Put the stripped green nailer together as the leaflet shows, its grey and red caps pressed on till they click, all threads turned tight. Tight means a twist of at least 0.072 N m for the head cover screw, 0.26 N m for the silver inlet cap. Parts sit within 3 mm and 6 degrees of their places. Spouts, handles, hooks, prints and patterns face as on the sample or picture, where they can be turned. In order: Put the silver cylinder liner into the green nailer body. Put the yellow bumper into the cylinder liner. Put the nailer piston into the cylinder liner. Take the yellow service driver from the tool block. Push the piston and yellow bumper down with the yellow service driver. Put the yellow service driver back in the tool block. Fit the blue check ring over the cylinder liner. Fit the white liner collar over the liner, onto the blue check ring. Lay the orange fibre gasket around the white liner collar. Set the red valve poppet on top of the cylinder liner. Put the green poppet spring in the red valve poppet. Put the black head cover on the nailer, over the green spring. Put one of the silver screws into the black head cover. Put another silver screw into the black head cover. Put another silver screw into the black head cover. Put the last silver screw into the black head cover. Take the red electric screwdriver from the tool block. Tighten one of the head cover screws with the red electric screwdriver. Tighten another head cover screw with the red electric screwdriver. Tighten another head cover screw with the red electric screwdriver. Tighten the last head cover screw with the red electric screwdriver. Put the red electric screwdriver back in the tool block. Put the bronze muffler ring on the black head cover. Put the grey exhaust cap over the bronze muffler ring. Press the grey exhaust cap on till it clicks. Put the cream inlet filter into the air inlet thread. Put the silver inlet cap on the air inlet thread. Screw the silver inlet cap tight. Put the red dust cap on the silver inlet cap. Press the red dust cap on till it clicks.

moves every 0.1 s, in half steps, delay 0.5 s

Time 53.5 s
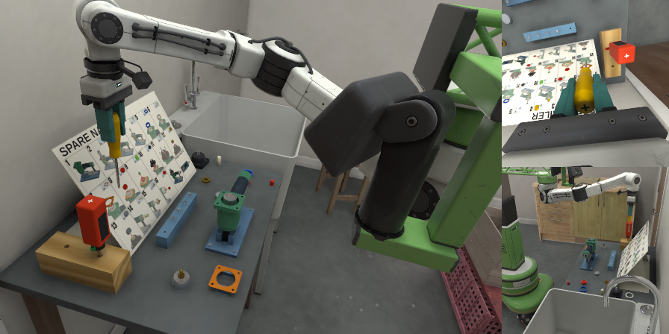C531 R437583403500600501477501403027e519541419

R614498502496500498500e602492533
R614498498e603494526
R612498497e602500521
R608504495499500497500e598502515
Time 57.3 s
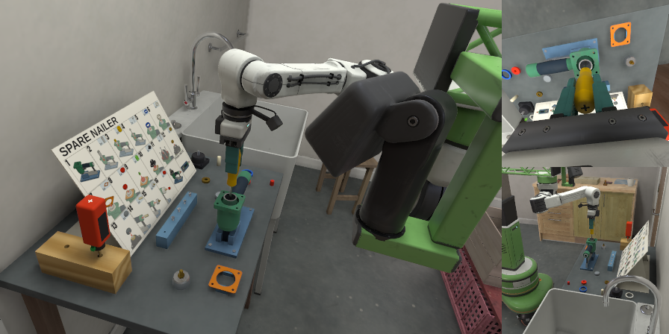C531 R501602414502600500477500403027e581550444

R500444500e499460493
R500434500e497458492
R496434500e491462491
R466436500e467460490
R434446502
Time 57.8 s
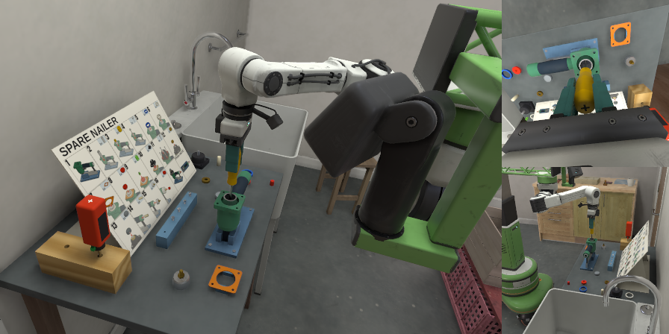C531 R502600414502600500477500403027e581550444

R407466502
R395490502
R391504502
R389508501e401504474
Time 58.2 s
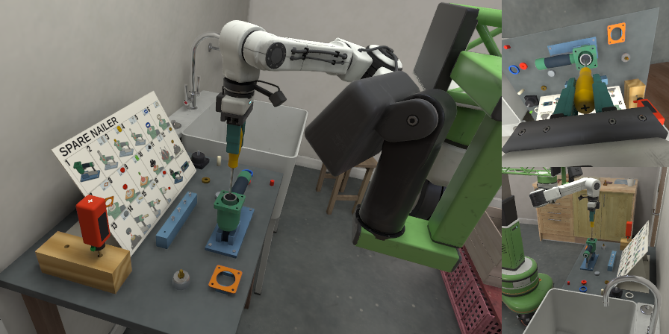C531 R501587414502600500477501403027e580542443

R389510497e400504467
R390510491e401506460
R393512481e399512455
R393510472e401510447
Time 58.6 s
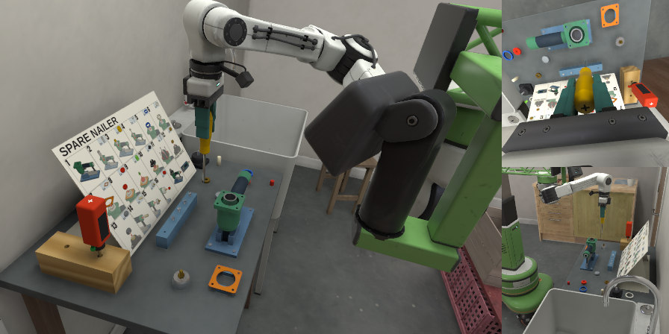C531 R481581414503600500477500403027e563537440

R398512458e403510439
R403512448e407510432
R408512439e412510426
R410510434e414510418
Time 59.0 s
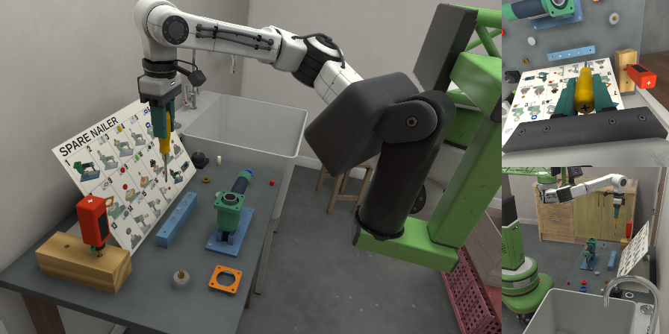C531 R458583413503600500477500403027e542539433

R414514431e420512411
R416522432
R424542438
R434564448
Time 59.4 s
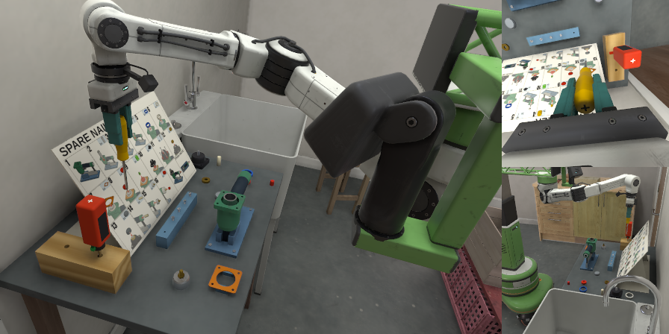C531 R437585404503600500477500403027e522541421

R455582465
R473588479
R488572492e490534493
R495548497
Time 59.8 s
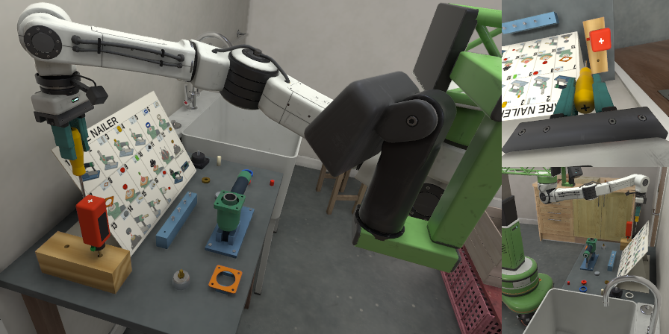C531 R419589390502600500477500403027e504543402

R500522500
hold
hold
hold
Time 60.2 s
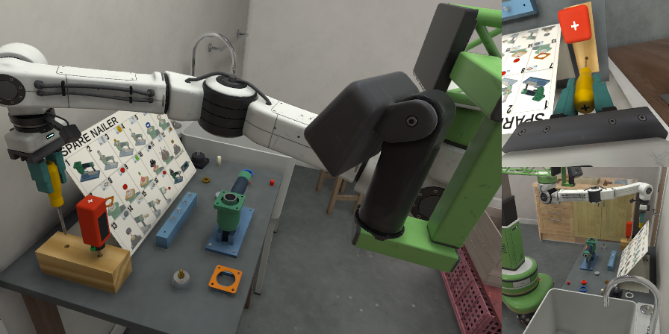C531 R411606383502600500477501403027e495553389

hold
R500502500
R500506500
R500510500499500497500
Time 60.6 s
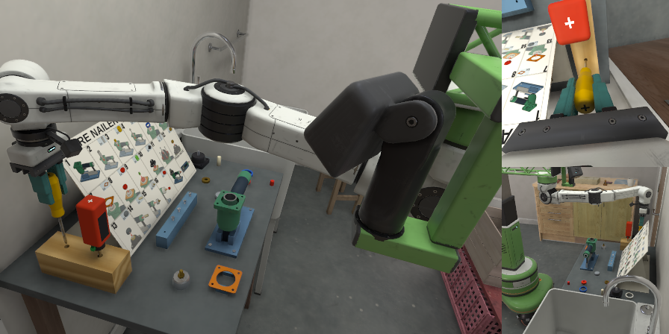C531 R410610383502600500477501403027e495556389

R500510500
R498510499
R499510502
R500510500
R500512500
R500512500
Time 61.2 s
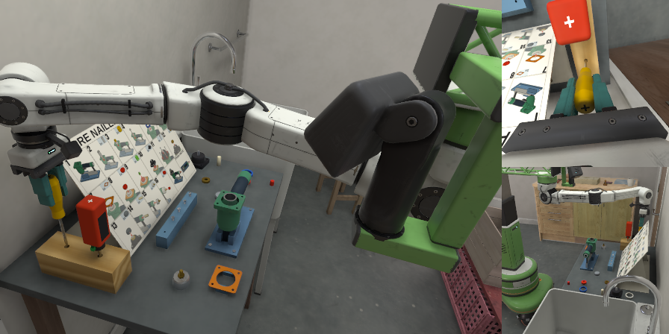C531 R410612383503600500477501403027e495557388

hold
hold
hold
hold
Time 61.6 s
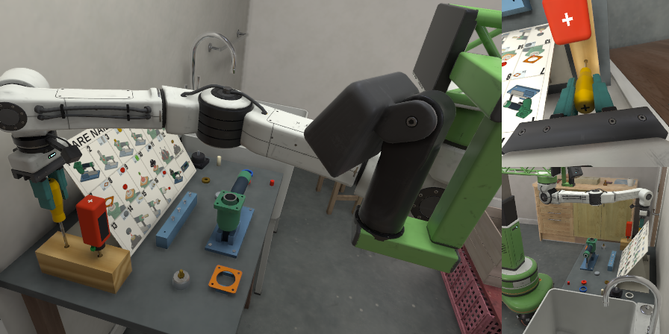C531 R410614383503600500477501403027e494558387

hold
hold
R501498498
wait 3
R502512501
R502528501
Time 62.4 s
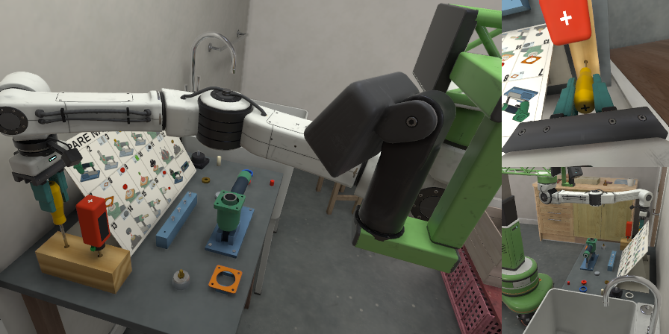C531 R410616383503600500477501403027e494559387

R500544500
R500550500
R501546498
R502532501
R500516500
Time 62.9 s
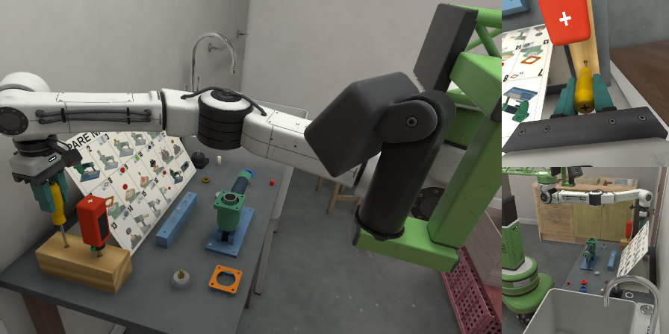C531 R410616383503600500477500403027e494559388

hold
R501500498
hold
hold
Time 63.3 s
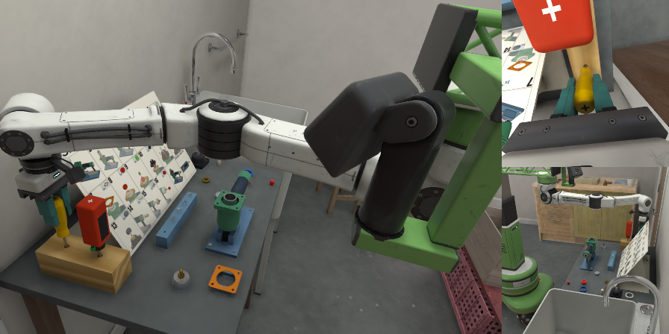C531 R410626383503600500477501403027e494565388

R502500501500500500515
hold
hold
R500500500
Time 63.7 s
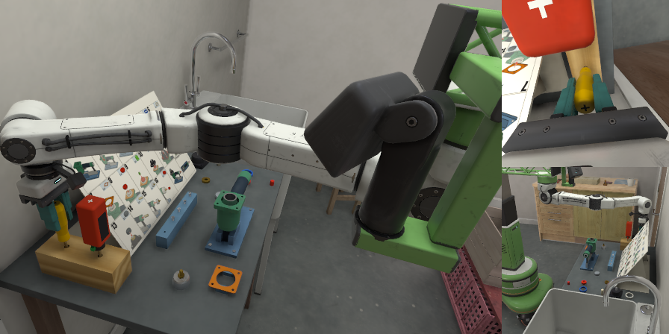C531 R410628383503600500477501403027e494566388

hold
hold
hold
hold
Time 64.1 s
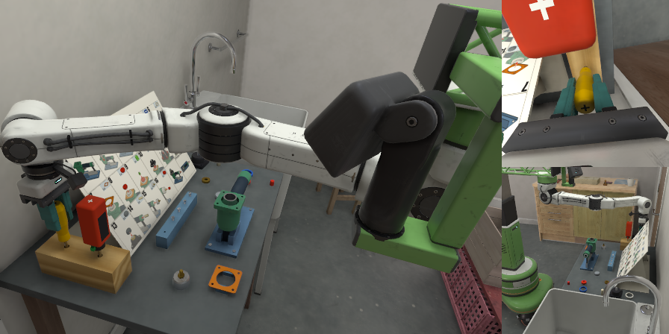C531 R410628383503600500477500403027e495566388

hold
hold
R500482500e496484498
R500462500e496472498
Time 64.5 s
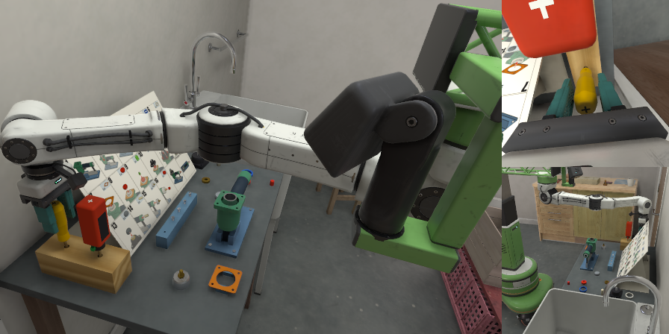C531 R410628383503600500477500403042e494566388

R500438500
R503424499
R500408500
R505406498
R523418494e518450527
R545436492
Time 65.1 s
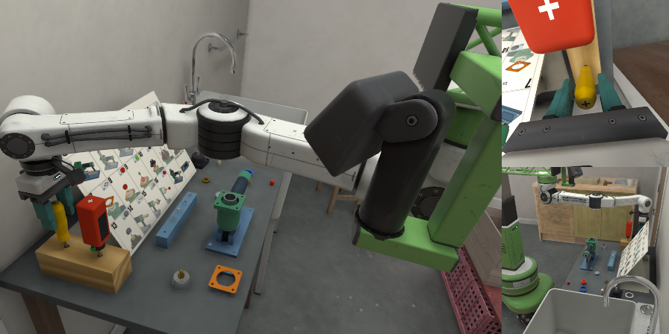C531 R410625383503600500477501403042e494563388

R550462494
R539484493
R522498496
hold
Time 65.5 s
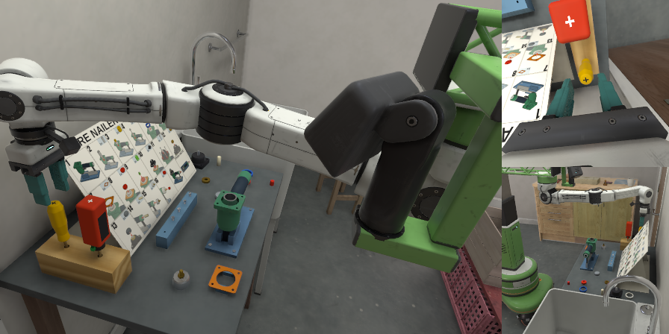C531 R410610383503600500477500403042e495555387

hold
hold
hold
hold
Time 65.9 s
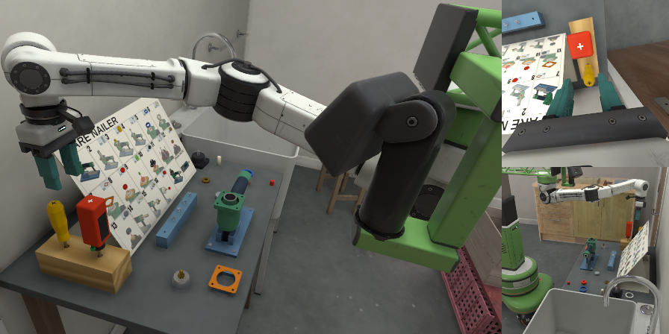C531 R419598382503600500477501403042e501549399

B501495500
B502487500
B503477500
B504468500
B505460500
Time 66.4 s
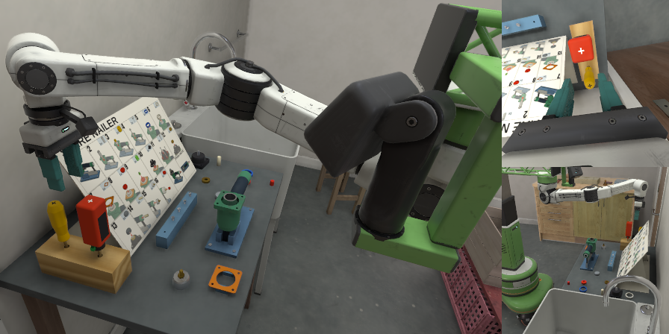C531 R420598381503600500477501403042e502549400

R502500501 B506453499
B507446499
B507441499
B508437499
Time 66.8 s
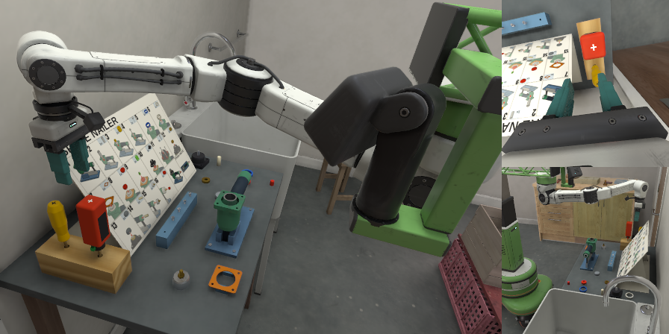C531 R421598387503600500477501403042e503549405

B508434499
B509433499
B509433499
B508435500
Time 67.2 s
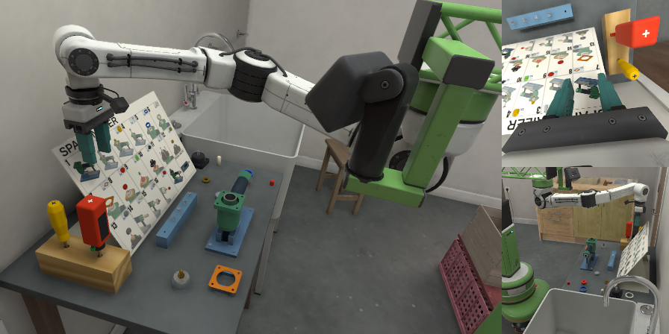C531 R425598411503600500476501403042e506549426

B508438500
B507442499
B507447499
B506454499
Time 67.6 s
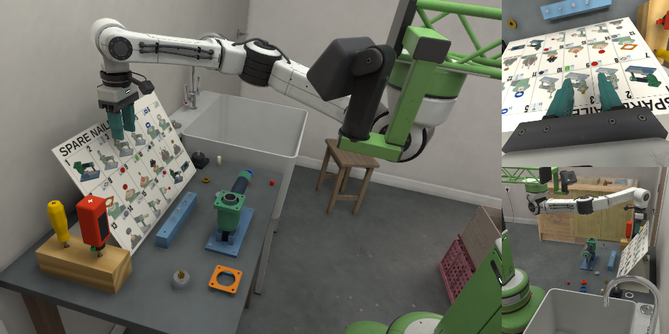C531 R430598441503600500476500403042e512549455

B505462499
B504470500
B503479500
B501488500
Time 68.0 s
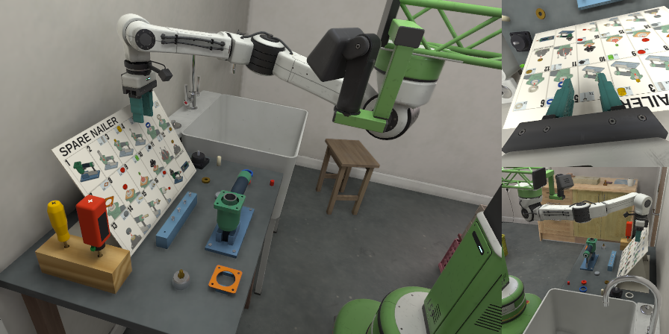C531 R435599468503600500476500403042e516549483

hold
hold
hold
hold
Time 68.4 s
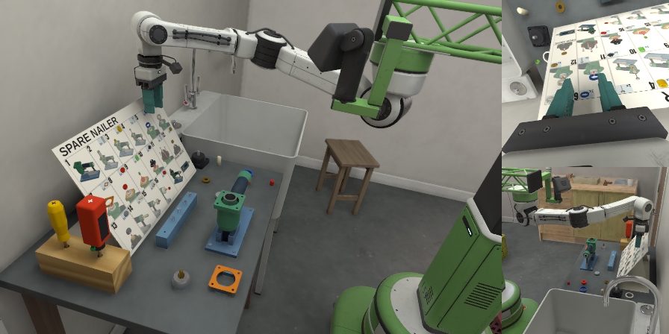C531 R438598484503600500476500403042e520549500

R516510504500494500518
R537522508500486500500
R560538515500478500500
R576548519499472502500
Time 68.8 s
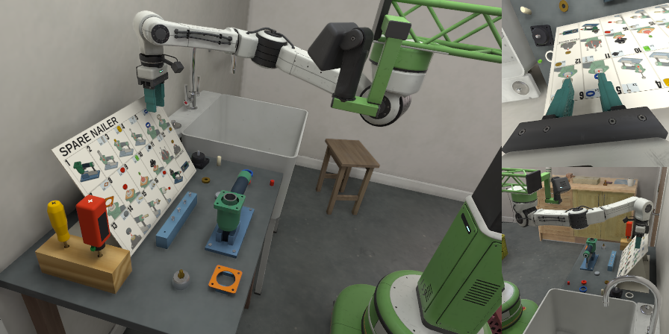C531 R438598485503600500476500403042e520549503

R587558523499468502500e570528583
R592560523498466499500e572524573
R593560521498466499500
R595562522498466499500
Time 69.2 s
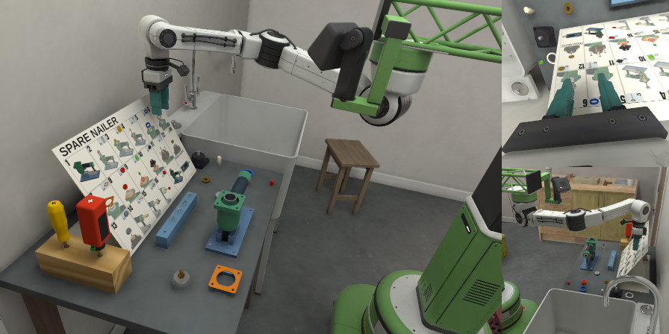C531 R443602487503600500482501402043e523550508

R595560522500466500500
R593562521500466500500e577532551
R593562521500464500500
R593560521500464500500
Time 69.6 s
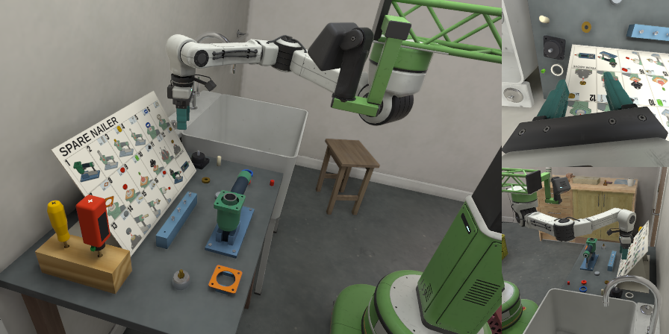C531 R461614491502600500506500400060e537555524

R593562521498466499500e585534535
R592560523498466499500e584524530
R590560522500464500500
R584558521500464500500
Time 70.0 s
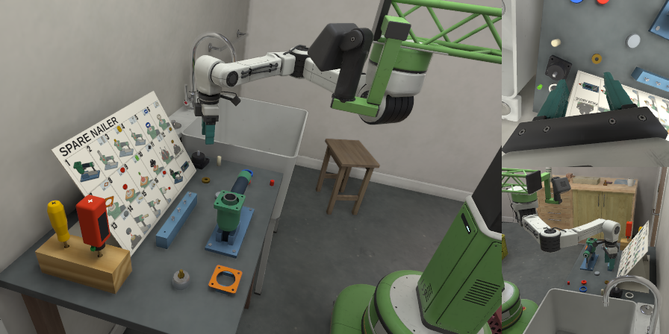C531 R481627495501600500530500405060e553563536

R574558518500468500500
R562558514500474500500
R538550509500484500500
R518538505500492500500
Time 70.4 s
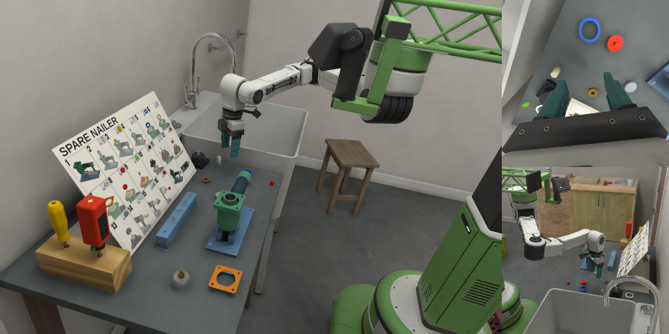C531 R500640500501600500554500416060e571569544

R505522503
R502508501
hold
hold
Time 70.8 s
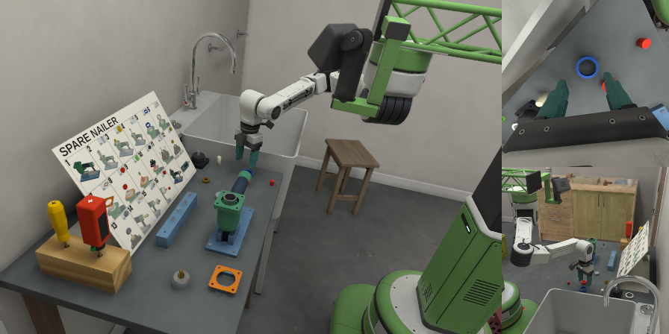C531 R515652503500600500571500429060e586575546

hold
R500512500
R501524498
R501530498
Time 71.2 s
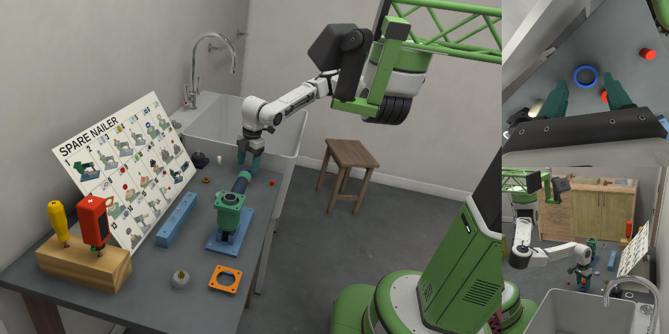C531 R516656504500600500572500431060e588578546

R501526498
R500514500
R500504500
hold
R500500500500500500474
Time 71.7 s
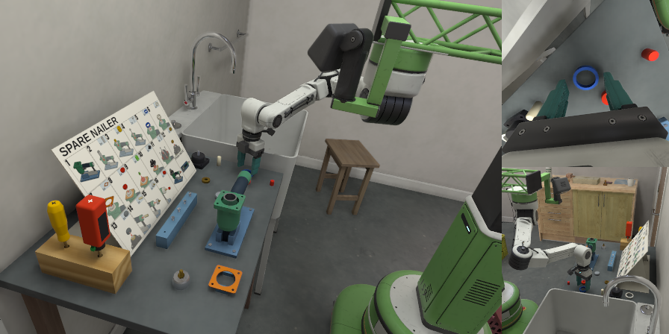C531 R516658504500600500572500431060e588580546

hold
hold
hold
hold
hold
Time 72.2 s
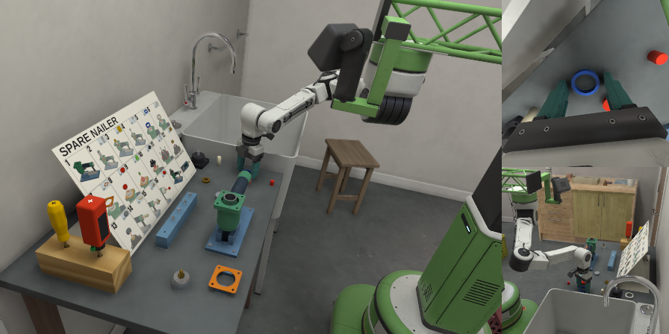C531 R516662504500600500572500431060e588583545

hold
hold
hold
hold
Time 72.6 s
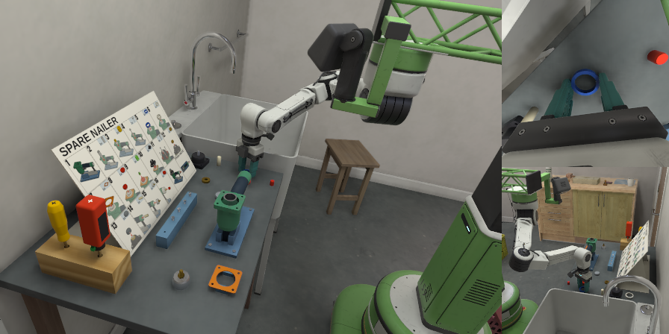C531 R516662504500600500572500431044e588583545

R500494500
R500482500
R500456500
R501430498e503452506
R500406496e501436507
R498394490e495428506
R495396470e480436503
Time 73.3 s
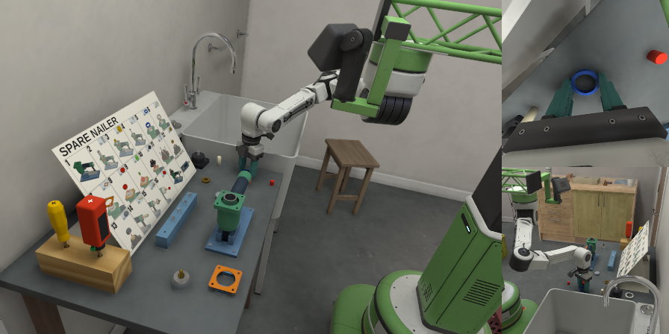C531 R516662503500600500572500431044e588582545

R492402446e462440499
R489424420
R484446404
R482470392
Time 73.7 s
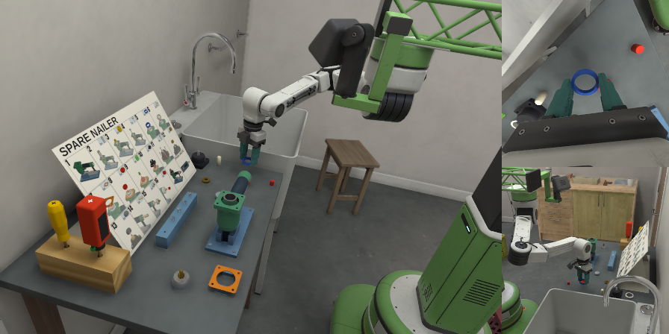C531 R516646503500600500572500431044e588573547

R482478387e398490467
R483482385e395490459
R482484387e395488450
R482484387
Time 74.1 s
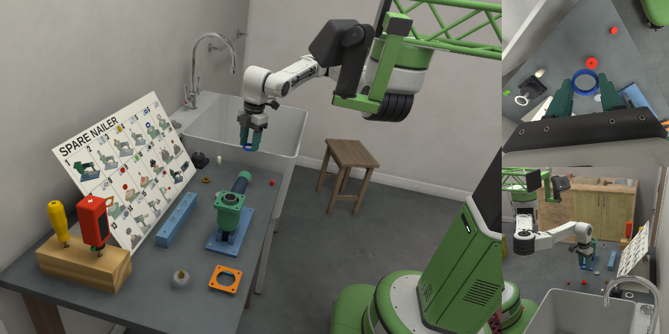C531 R514628493500600501572501431044e581561546

R482482387
R482482387
R482482387
R482484387e414486413
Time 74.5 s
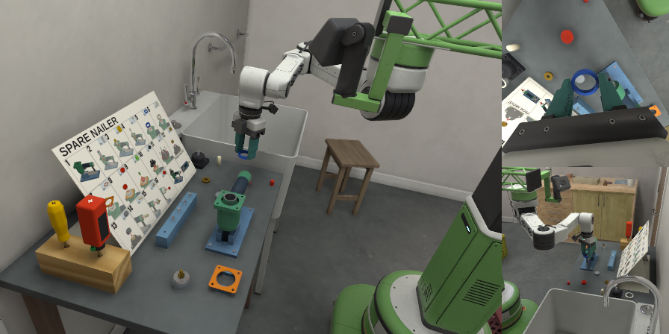C531 R510623467500600501572500431044e560559540

R482486387
R483490390
R485500402
R490516436
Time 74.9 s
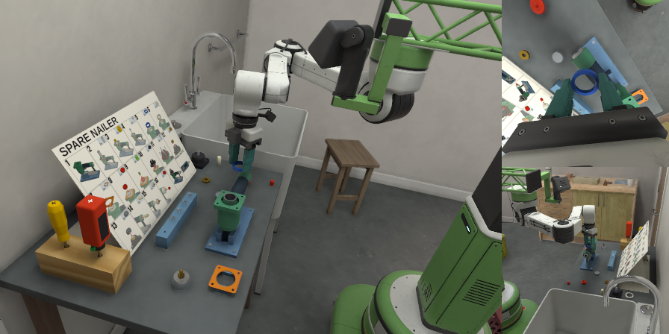C531 R506619443500600501572500431044e538557526

R495526470
R499520493
R501508498
hold
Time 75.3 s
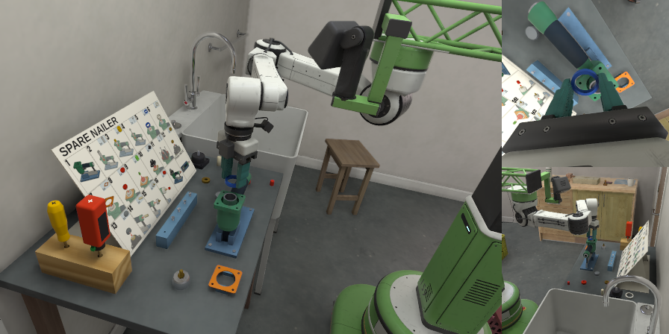C531 R503617422500600501572500431044e521555506

hold
R500500500
R499502502
R499508502
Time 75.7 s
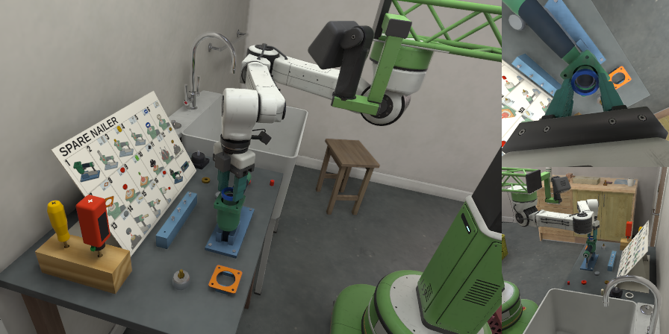C531 R501621414500600500572500431044e516558498

R500510500
hold
R500502500
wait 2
R502508501
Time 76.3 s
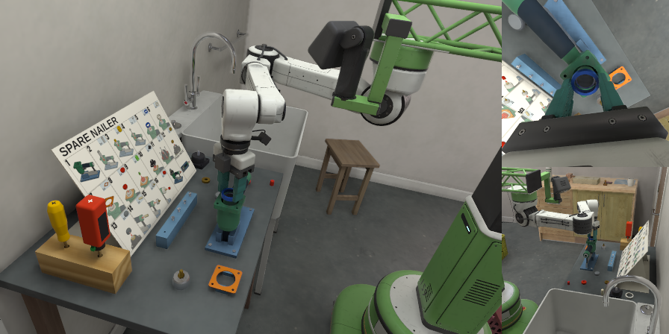C531 R501622414500600500572500431044e516559498

R502514501e499502497
R500518500
R500518500
R500514500
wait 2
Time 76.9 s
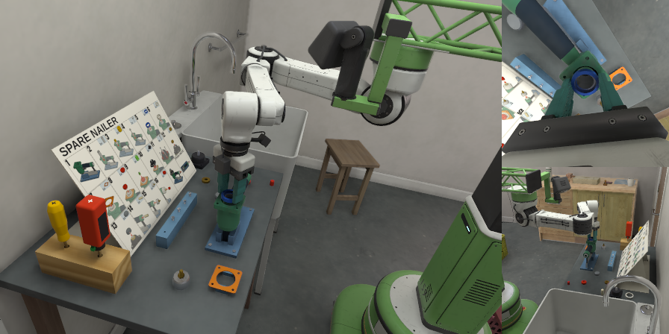C531 R501623414500600500572500431044e516560498

R500504500
R500500500500500500511
hold
hold
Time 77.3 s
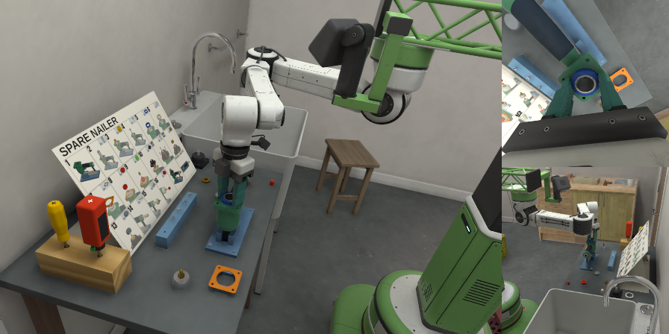C531 R501625414500600500572500431044e516560498

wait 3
R502498501
R502490501
R500484500
R500486500
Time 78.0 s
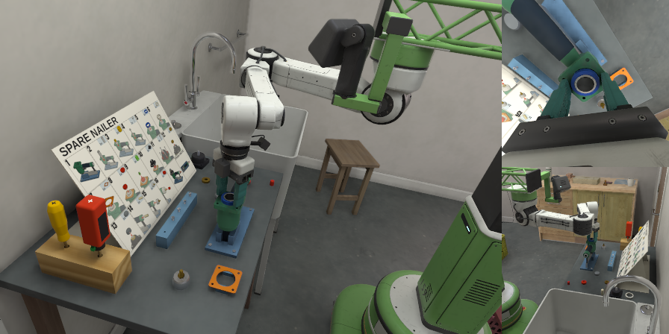C531 R501625414500600500572500431055e516560498

hold
hold
R500500500500500500483
hold
hold
